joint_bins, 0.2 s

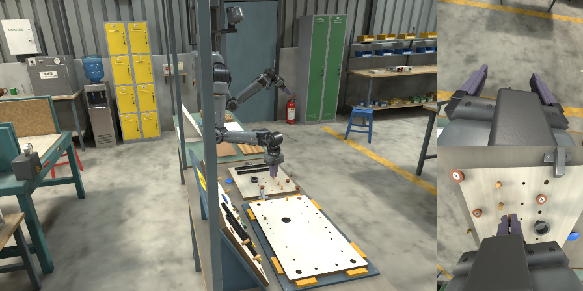R joints -8 -1 40 108 25 -101 15, 275 -506 73, 1 0 -100, -98 -19 -1, 8. L joints 24 5 -3 108 13 -88 -10, 640 277 355, 69 7 -72, 2 -100 -7, 94. Torso joints 565. Base. Camera -220 -1851 821, 14 92 -37, 99 -16 -4

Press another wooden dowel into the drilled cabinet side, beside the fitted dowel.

136 128 156 122 122 129 100 0 128 128 128 128 128 128 128 255 128 128 128 128
